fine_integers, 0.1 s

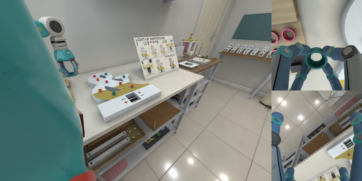R 351 47 383, 0 0 -100, 0 100 0, 126, tips 0 -73 123, 72 0 123, 0 72 123, -72 0 123. L 144 663 111, 0 1 -100, 82 57 0, 31, tips 0 22 122, 23 0 122, 0 -22 123, -21 0 122. Base. Head 52 34. Camera 131 69 318, 51 65 -57, 78 -62 0
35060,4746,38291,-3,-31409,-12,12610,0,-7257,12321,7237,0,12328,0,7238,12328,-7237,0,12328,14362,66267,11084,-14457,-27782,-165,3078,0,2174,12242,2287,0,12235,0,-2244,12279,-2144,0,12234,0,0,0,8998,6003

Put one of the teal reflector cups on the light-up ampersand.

35074,4746,38316,-1,-31407,-6,12610,0,-7253,12323,7235,0,12329,0,7235,12329,-7235,0,12329,19634,66965,11124,-14481,-27815,-211,1616,0,1392,11940,1122,0,11763,0,-920,11771,-986,0,11729,1,-2,0,8977,5974
